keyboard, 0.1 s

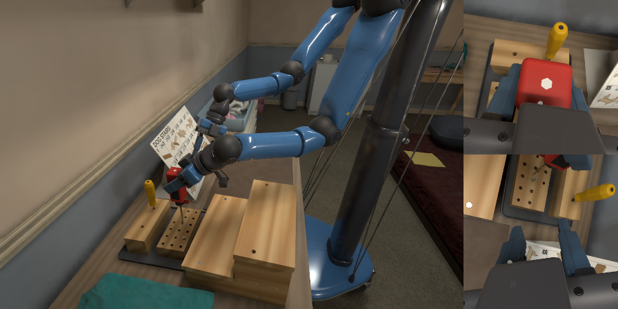R -104 425 691, -35 83 -44, -87 -46 -17, 40. L -179 446 567, -75 64 18, 24 0 97, 46. Base. Camera 681, 0 52 85, 100 0 0

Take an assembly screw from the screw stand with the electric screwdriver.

L> a1 w2 x10
